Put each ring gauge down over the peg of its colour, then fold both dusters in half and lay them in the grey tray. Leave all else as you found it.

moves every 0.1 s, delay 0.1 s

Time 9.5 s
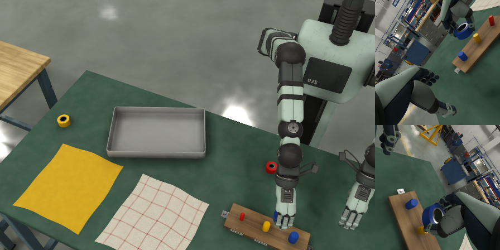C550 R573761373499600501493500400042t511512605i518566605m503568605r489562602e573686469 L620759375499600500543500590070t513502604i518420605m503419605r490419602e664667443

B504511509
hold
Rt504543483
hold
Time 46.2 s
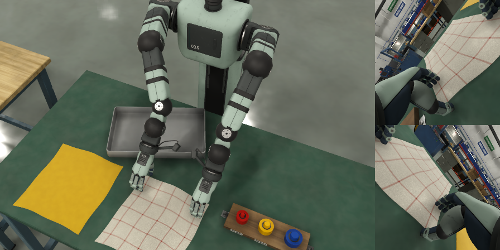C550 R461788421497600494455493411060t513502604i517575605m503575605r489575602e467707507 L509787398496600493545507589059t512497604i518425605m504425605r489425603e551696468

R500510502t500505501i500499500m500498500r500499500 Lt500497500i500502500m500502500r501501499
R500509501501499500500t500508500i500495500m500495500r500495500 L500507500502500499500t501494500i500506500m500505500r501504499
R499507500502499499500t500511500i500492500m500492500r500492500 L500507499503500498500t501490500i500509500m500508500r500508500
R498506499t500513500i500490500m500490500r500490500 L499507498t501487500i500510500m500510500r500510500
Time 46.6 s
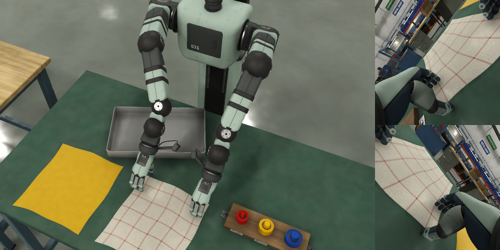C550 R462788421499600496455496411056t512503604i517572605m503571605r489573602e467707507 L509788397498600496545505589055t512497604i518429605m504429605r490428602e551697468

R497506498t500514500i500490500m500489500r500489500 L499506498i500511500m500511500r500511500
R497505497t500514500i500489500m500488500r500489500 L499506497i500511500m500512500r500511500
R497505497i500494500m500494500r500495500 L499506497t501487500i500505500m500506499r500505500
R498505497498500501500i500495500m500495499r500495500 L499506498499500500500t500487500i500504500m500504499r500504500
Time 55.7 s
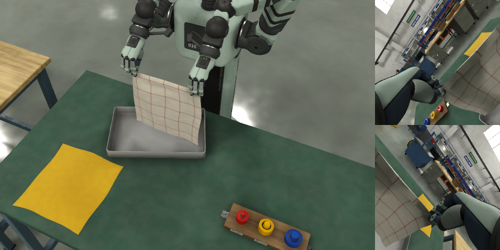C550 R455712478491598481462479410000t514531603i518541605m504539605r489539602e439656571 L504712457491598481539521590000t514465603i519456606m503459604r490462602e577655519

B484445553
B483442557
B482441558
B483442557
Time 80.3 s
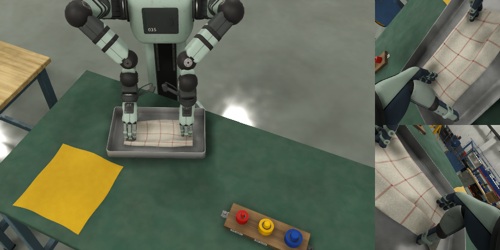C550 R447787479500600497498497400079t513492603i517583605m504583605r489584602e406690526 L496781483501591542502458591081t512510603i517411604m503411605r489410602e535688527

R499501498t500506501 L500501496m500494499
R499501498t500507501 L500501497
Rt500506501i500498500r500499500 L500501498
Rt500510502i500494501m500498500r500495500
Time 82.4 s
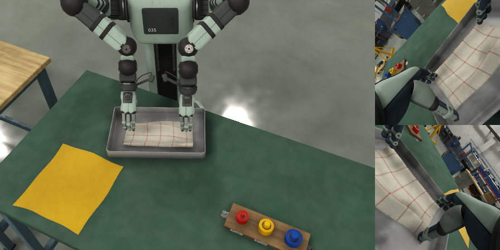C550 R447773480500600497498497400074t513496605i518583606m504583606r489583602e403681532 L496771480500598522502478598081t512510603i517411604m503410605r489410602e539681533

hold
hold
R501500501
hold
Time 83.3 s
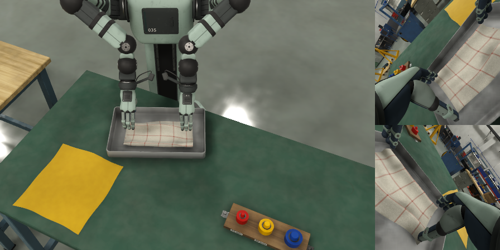C550 R447771480500600497498497400073t513496605i518582606m504583605r489582602e403680533 L496770478500599517502483599081t512510603i517412604m503411605r489411603e539680533

R487484479498505500500t500503500i500497500m500495500r500495500 L494495464491505501500t500490500i500510500r500510500
R481490468497506500500t500503500i500496500m500495500 L493494457490506501500t500496500i500504500m500506501r500504500
R476497462496507500500 L492494453489506501500t500496500i500504500m500505501r500504500
R476499462496507501500t500502500 L492494455489506502500t500495500m500502500r500503500
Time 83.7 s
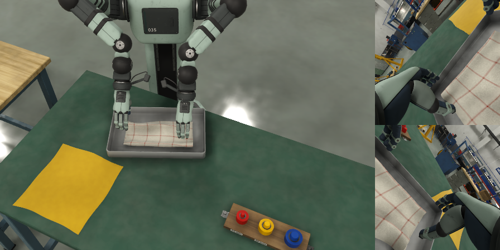C550 R442765470500600495492495400063t513501605i517577606m504576605r489576602e401680534 L494768463500600505509495599064t513499605i517423605m503421605r489422603e536684530

R479499467497506501500t500502500i500499500 L492494460490506502500t501480499i500510500m500505499
R486498477497505500500 L495495472493504501500t500499500i500501500m500501500r500501500
R492499488498503500500t500508500i500495500m500497499 L498497485495502500500
R496499495t500498500i500500499m499500500 L499498494
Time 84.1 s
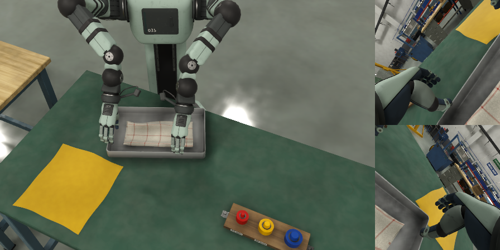C550 R432766455498600491483491402059t513503605i517575606m504575606r489575602e401684531 L491766445498600492517508598047t513488605i517429606m503426605r489425603e532689526

R499499500t500498500i500501500
Rt500498499m500501500 Lt500501500
hold
B500500499
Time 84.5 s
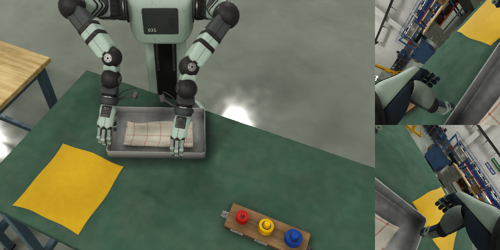C550 R431765454498599490482490402058t513504605i517575606m503574605r489575602e401684530 L490766443499599490518510598058t512496605i517426606m503425606r489425603e531690526

B501496489
B504489472
L497499501500501500500 B506483456
B507478446
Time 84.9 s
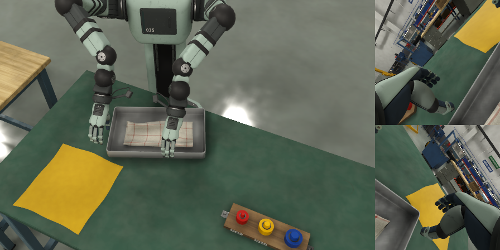C550 R421765455497599490476489403058t513504604i517575606m503574605r489575602e396684532 L479765441497599490524511597058t512496605i517426606m503425606r489425603e526690522

B507477445
B506480450
B504486463
B502493481
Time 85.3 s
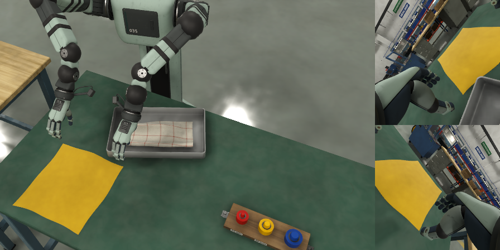C550 R386766463496599491461490408058t513504604i517575606m503574605r489575602e375684543 L441766439496599491539510591058t513496605i517426606m503425606r489425603e502690512

hold
hold
hold
hold
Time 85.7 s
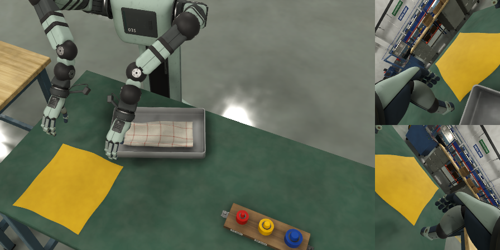C550 R384765464495599491460490409058t513504604i517575606m503574605r489575602e372684545 L439766439496599491541510591058t513496605i517426606m503425606r489425603e497690510

hold
hold
hold
hold
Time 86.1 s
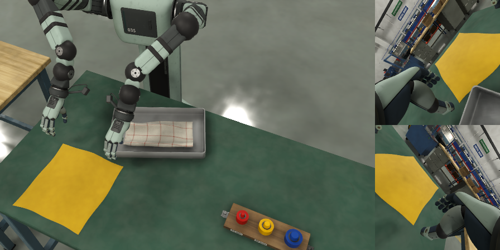C550 R383765464496599491460490409058t513504604i517575606m503574605r489575602e371684545 L438766439496599491541510591058t513496605i517426606m503425606r489425603e497690510

hold
hold
hold
R501504497 L498504498
R502509491501500500500 L496509494501500500500
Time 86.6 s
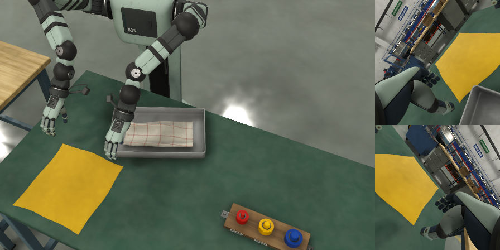C550 R383766464496599491460490409058t513504604i517575606m503574605r489575602e371684545 L438766439496599490541510591058t513496605i517426606m503425606r489425603e497690510

R503517483502499499500 L493518488502499499500
R504523478502499499500 L491524485502499499500
R503527483 L492527489502499499500
R503526492 L497526495
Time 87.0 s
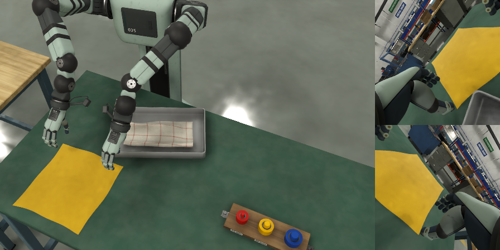C550 R384775456497600494460493409058t513504604i517575606m503574605r489575602e375691539 L434775434497600493540507591058t513496605i517426606m503425606r489425603e490698508

R502525499 L500525501
R501525502 L501524503
R500521502 L500520502
R500516501 L500515501
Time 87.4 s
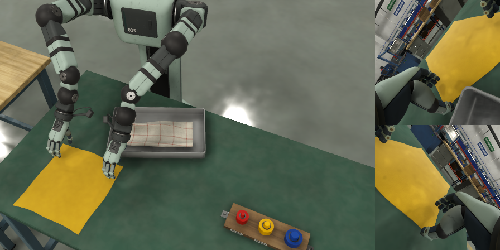C550 R385786455497600493460493409058t513504604i517575606m503574605r489575602e377699535 L434786433498600494540507592058t513496605i517426606m503425606r489425603e487706506

R501508501 L501508501
hold
R500507501501500500500
Rt501500501
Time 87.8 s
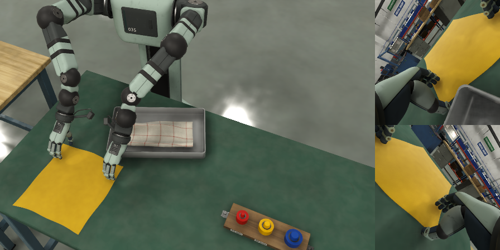C550 R385787455497600493460493409057t512504604i517575606m503574605r489575602e377701534 L434787433497600494540507592058t512496605i517426606m503425606r489425603e486709506

Rt501500501
Rt501504501m500498500r500498500 Lt500498500i500501500m500502500r500501500
R500506501501500500500t501507500i500496500m500495500r500494500 L501507500501500499500t500495500i500504500m500505500r500504500
R499506500t501511500i500493500m500492500r500491500 L500507499503500499500t500491500i500508500m500508500r500508500
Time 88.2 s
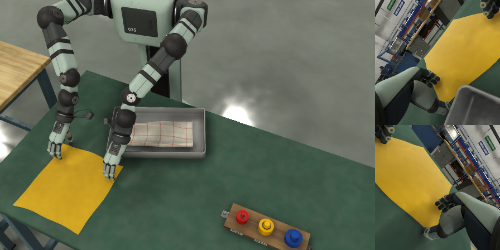C550 R385787455498600494460494409057t512504604i517575606m503573605r489574602e377701534 L434787433497600494540506592057t513496604i517426606m503426606r489425603e486709506

R499506499t501512500i500490500m500490500r500490500 L500507498t500488500i500510500m500510500r500510500
R498506498i500489500m500489500r500489500 L500506498t500487500i500511500m500511500r500511500
R497505497t501512500i500489500m500489500r500490500 L499506497499500500500i500511500m500513500r500511500
R497505496499500501500i500494500m500495500r500495500 L499506497t500488500i500506500m500508499r500506500
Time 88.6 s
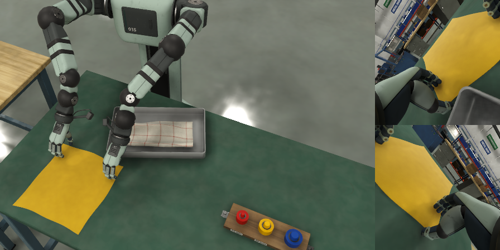C550 R385788455498600496460495408045t511504604i517563606m504561605r489561602e378701534 L434788432498600497540504592044t512493605i517438606m503435606r489437603e485710506

R497505496i500494500m500496500r500497500 L499506497499500500500t501488500i500505500m500506499r500505499
R497505496498500501500 Lm500505499
R497505496497500502500 L499505497497500501500t501488500r500502500
R497504496496500502500t501513500r500499500 L499505496496500501500
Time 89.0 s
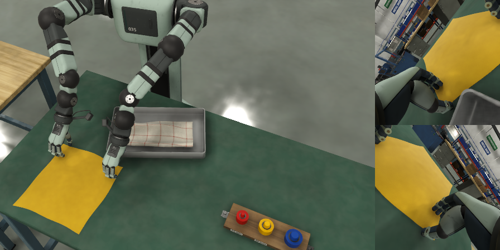C550 R384788453498600495461494408039t511504605i517556606m504556605r489557602e378702533 L433788432498600496540505592038t512494605i517444606m503443605r489443602e484711506

R497504496496500502500 L499505496496500502500
R496504496496501502500t501514500 L499505496496500502500
R497504497496501502500t501513500 L499505496495500502500t501489500
R497504497496500502500t501513500 L499504496495500502500
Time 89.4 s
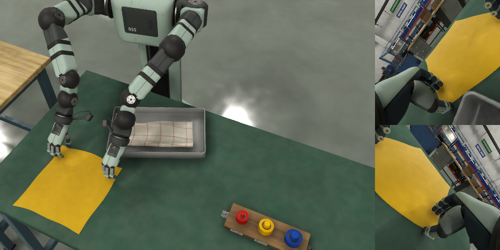C550 R384787452496599490460489409037t511506605i517555606m504555605r489556602e378702533 L433787430495599491540510591038t512495605i517445606m503444605r489444602e485711506

R497504496t501513500 L499505496
R497505497t501514500 L499505496
R497504497t501509499i500495499m500498500r500498500 L499505496
Rt502523495i500487496m500493498r500494500 L499505497
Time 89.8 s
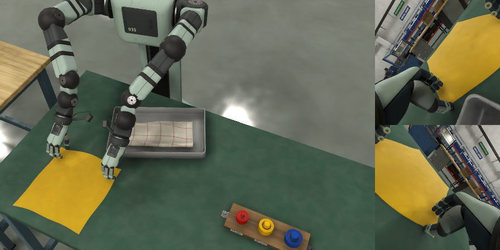C550 R383787451495599488461487409032t512510605i517555606m504555605r489556602e378702533 L432787429494599488539513591038t512495605i517445606m503444605r489444602e485711506

R499504498t504536488i499479492m500488496r500491500
Rt504536486i499481492m500488496r500492500
R500500500t499493503i501513503m500507502r500503500
Rt499490504i502516504m500511503r500508500 Lt500497500i500501500
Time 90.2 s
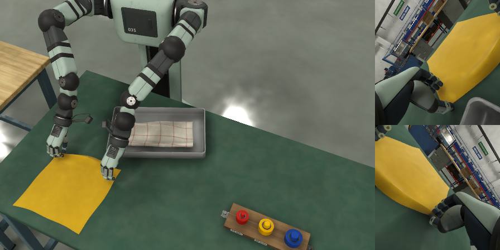C550 R383788450495599487461486409000t514531601i517543602m503545603r489547602e378703533 L432787428494599488539513591038t512496605i517445606m503444605r489444602e485711506

Rt499488504i500517503m500512503 Lt501483499i500510497m500504499r500504500
Ri500506501m500504501 Lt503467494i500518493m500509497r500507500
Ri499499500 Lt504454486i499522489m500512495
Rt499493501m500499500 Lt505457483i499520491m501514495r500506500
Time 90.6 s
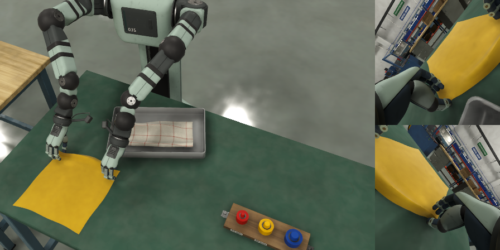C550 R383787450494599487460486409020t513525605i518559606m503557606r489556602e378703533 L432787429494599488539513591011t513478604i518458601m503450603r489449602e485711506

Lt503475488i498516495m501511498r500507500
R501503502501500500500t500504500i500496500m500496500r500496500 L501502502500500499500t503475487i498518494m500508499r500510500
R501502502503500499500t500505500i500494500m500494500r500495500 L502503503502500498500t504471484i498520491m500508498r500509500
R501502502504500499500i500494500m500494500r500495500 L503504503504500498500t505470483i497522488m500510497
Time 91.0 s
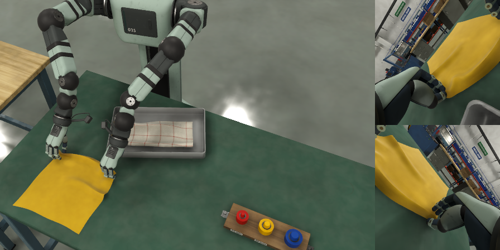C550 R383787450495599488460487409016t513525605i517555606m503554606r489554602e378702533 L431787428494599487539514591000t513470602i517461603m504460602r489458603e485711506

Rt500505500i500493500m500494500r500495500 L503504502t504475486i497519488m501512496
R500502501501500500500t500506500i500493500m500494500r500495500 L503504503502500499500t505475486i497519488m502513495
Ri500493499m500494499r500495500 Lt505475485i497517488m501515493
R500502501501500500500t500507499i500493499m500494499r500495500 L502506504502500499500t506473484
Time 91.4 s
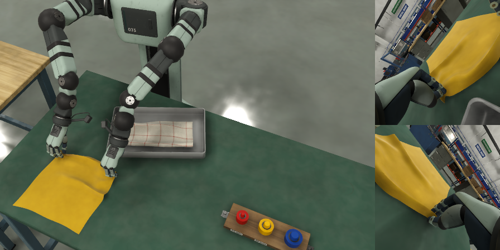C550 R383787451496599491460490409005t513529605i517546606m503547606r489548602e378703533 L432786429496599490540511591000t511464600i517467602m503459605r489462603e484711506

Rt500508499i500494499m500494500r500495500 L503506504
R500502501501500499500t500508499i500495499m500495500r500494500 L502503502i497515490
Rt500509499i500495499m500495500r500494500 L502501502501500499500t506478487
R500502501501500500500t501514495i499492497m500496498 L502501503502500499500
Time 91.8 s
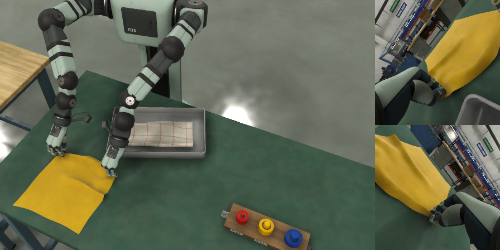C550 R383787451497600492460492409000t513531606i518543606m503541606r489541603e378702533 L432788429496600492540509591000t511459598i517469601m504462605r489462603e484711506

Rt503530486i498483492m501491495
Rt506542474i497475486m502487492 Lt506479486
R500499501t507544470i497473484m502487491 L501499501500500500500
Rm503488492
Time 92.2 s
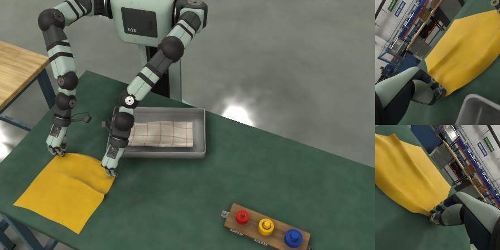C550 R383787451497600493460492409000t513533605i518543606m503539605r489538602e378702533 L432788430497600493540508591000t511458598i517469601m503462605r489462603e484711506

R501500501m502488492
hold
Rt506542471
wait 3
R500499501 L500498501
R500498501
R500494501 L500494501
